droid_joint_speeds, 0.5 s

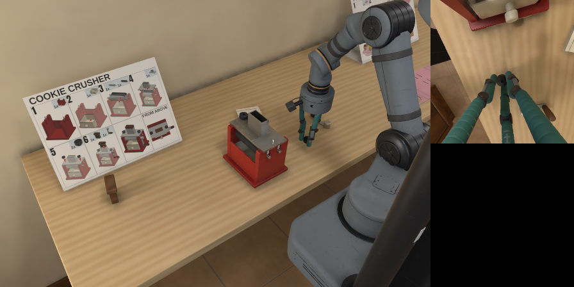R joints 70 -65 25 119 -11 41 44, 430 -179 47, 0 0 -100, 86 50 0, 25. Torso joints 770. Base. Camera -187 591 872, 62 -40 -67, -55 -83 -1

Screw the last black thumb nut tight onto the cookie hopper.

[-0.10, -0.01, -0.34, -0.06, -0.13, 0.46, -0.51, 0.87, 0.000, 0.000, 0.000, 0.000]
